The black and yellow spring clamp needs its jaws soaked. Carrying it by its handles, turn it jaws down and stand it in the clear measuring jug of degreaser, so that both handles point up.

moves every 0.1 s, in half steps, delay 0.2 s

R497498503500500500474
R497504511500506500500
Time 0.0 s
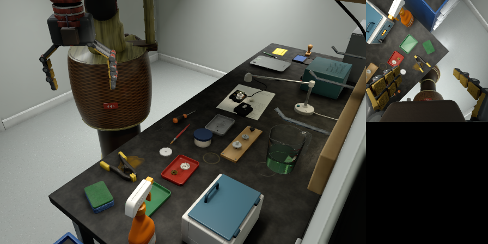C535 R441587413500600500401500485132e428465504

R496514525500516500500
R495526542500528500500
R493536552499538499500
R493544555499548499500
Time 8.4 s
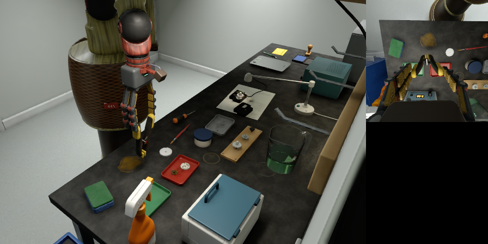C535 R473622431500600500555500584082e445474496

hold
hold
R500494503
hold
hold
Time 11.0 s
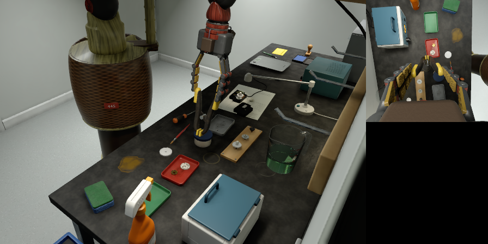C535 R525605446491599487418500557082e467473511

R557488515484442504500
R557488515484444501500
R557488515484444501500
R559490514483444499500
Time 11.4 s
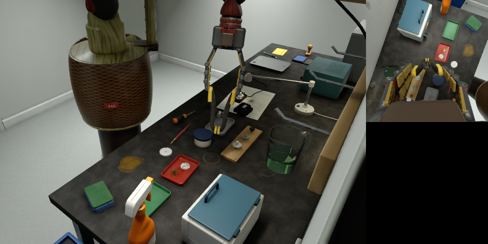C535 R537603448495596474402500520082e471473516

R562490511483444496500
R565490511485444495500
R567490512483444494500
R569492510482444492500
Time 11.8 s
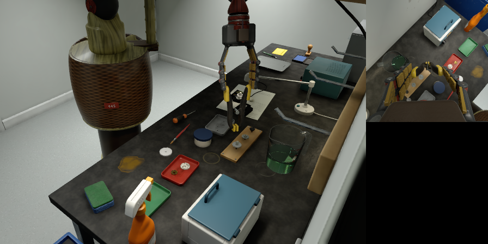C535 R550602451508593464402500480082e472473520

R573492509485444489500
R576492506486444488500
R576492504486450488500
R573496503488454487500
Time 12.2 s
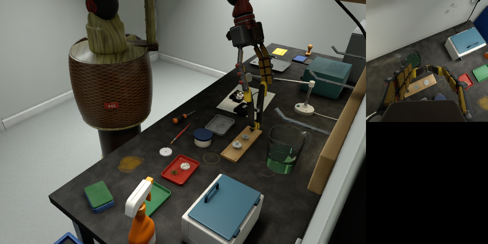C535 R565601453527588460418500443082e474474521

R575494499489460485500
R577494492489472485500
R571496489492484488500
R560496491495494491500
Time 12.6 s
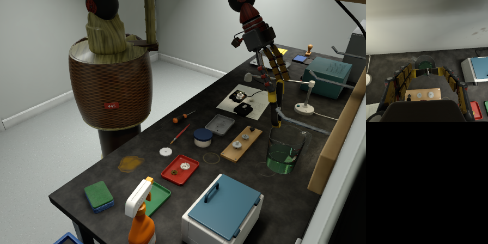C535 R581601453547582466441500419082e478476518

R540496493498498491500
hold
hold
hold
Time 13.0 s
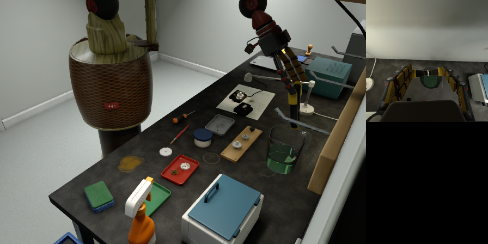C535 R594601451554577466447500415082e484480515

R497494503
hold
hold
R500506494501500501500
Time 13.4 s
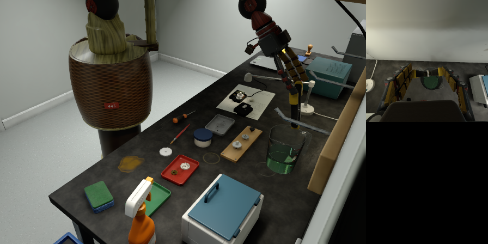C535 R594601451555576466447501415082e484480515

R502518485504500504500
R502536479508500509500
R504550478512500510500
R502560482515500513500
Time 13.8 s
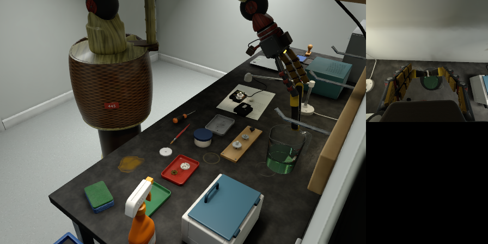C535 R595603450554578467447501415082e486482513

R501566486515500513500
R499568490512498510500
R497570494510498508500
R497566497506500503500
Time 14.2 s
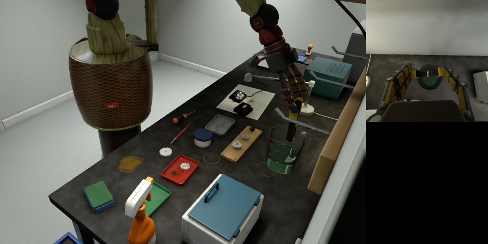C535 R596615445546585475447504415082e492491507

R497562500
R497554500
R496548501
R497534500
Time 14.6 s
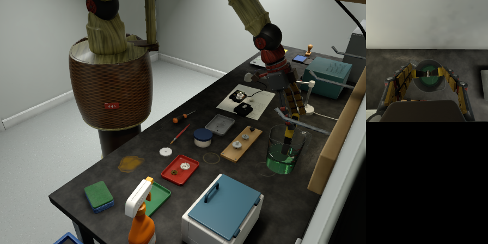C535 R596630444543588480447507415082e498500502

R496528501
R499516501
R497510503
hold
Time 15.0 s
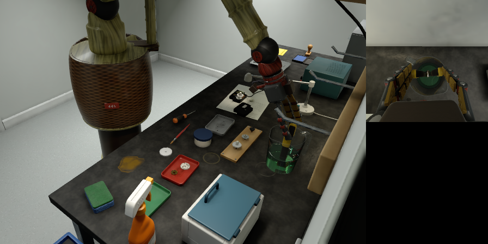C535 R596639444543588480447506415082e500505500

hold
hold
hold
hold
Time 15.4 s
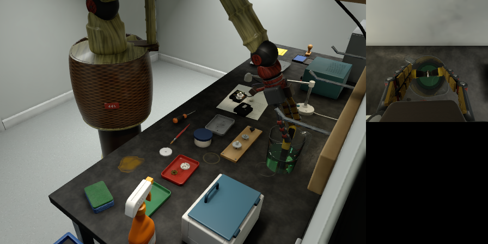C535 R596641444543588480447506415082e501507500

hold
hold
R496496501500500500517
hold
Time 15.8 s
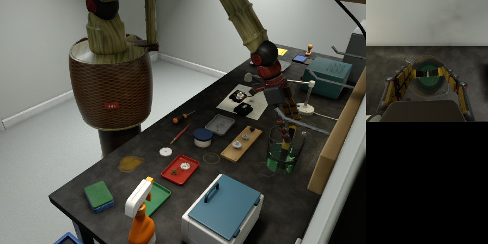C535 R596641444543588480447506415082e501507500

hold
R497494503
hold
hold
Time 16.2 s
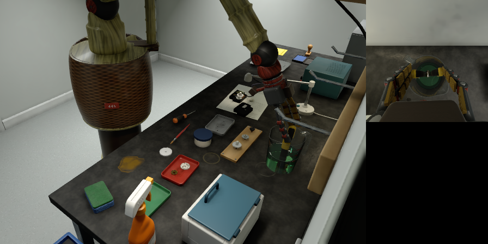C535 R596641444543588480447506415087e501507500

hold
hold
R493488504
R487474506
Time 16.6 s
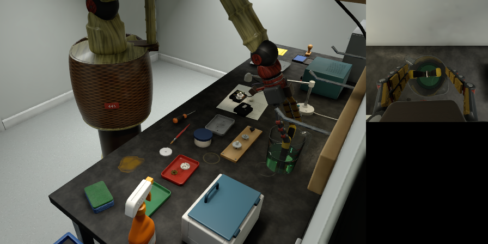C535 R596641444543588480447506415099e501507500

R478456515500500500512
R466446523
R455440530
R443440536
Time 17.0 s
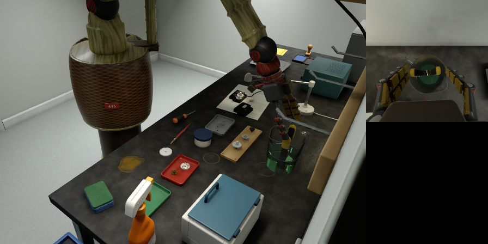C535 R594637445543588480447506415099e499503501

R437444538
R439452537
R446464533
R455472528
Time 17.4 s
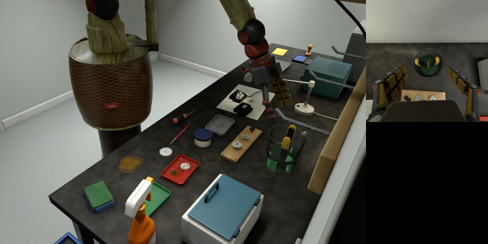C535 R584625451543588479447506415111e490490507

R469482520
R484490509
R493498504
hold
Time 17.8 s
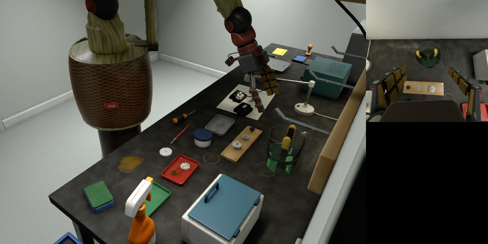C535 R575619457543588479447506415111e483483511

hold
hold
hold
hold
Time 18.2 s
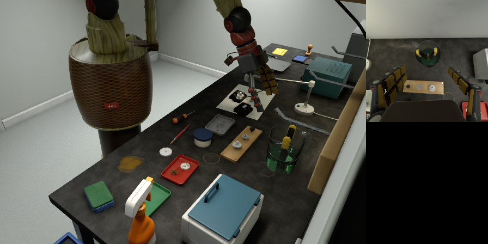C535 R575620457543588480447506415111e483482511

R497496503
hold
hold
hold
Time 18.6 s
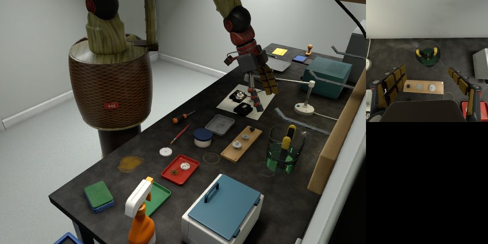C535 R575620457543588480447506415111e483482511

hold
hold
hold
hold
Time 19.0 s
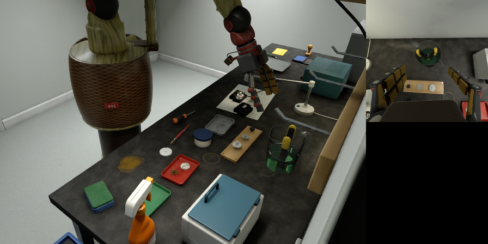C535 R575620457543588480447506415111e483482511

hold
hold
hold
hold
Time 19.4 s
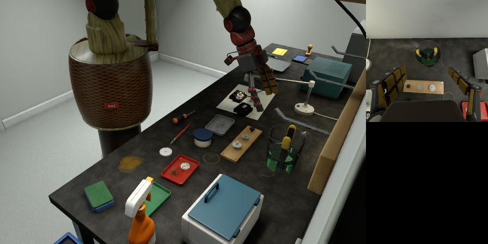C535 R575620457543588480447506415111e483482511

done
